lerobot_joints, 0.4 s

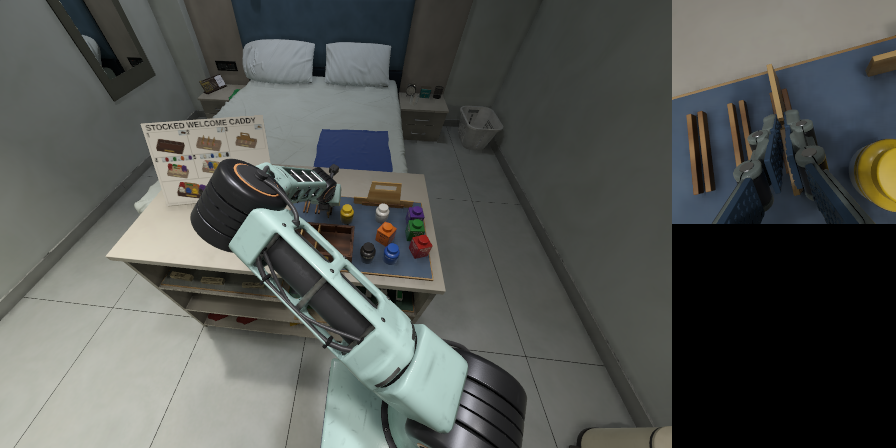R joints -64 65 -52 97 -90 -20 -38, 646 247 823, 58 0 -82, 1 -100 0, 5. Torso joints 347. Base. Camera -3 144 1479, 64 8 -76, 12 -99 0
{"j1.pos": -64.2, "j2.pos": 65.2, "j3.pos": -51.7, "j4.pos": 97.0, "j5.pos": -89.8, "j6.pos": -20.2, "j7.pos": -37.6, "grip.pos": 3, "t1.pos": 347.2, "forward.pos": 0.0, "left.pos": 0.0, "turn_left.pos": 0.0}

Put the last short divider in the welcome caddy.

{"j1.pos": -64.6, "j2.pos": 64.9, "j3.pos": -52.3, "j4.pos": 97.2, "j5.pos": -90.6, "j6.pos": -20.7, "j7.pos": -36.9, "grip.pos": 0, "t1.pos": 347.4, "forward.pos": 0.0, "left.pos": -0.1, "turn_left.pos": 0.0}
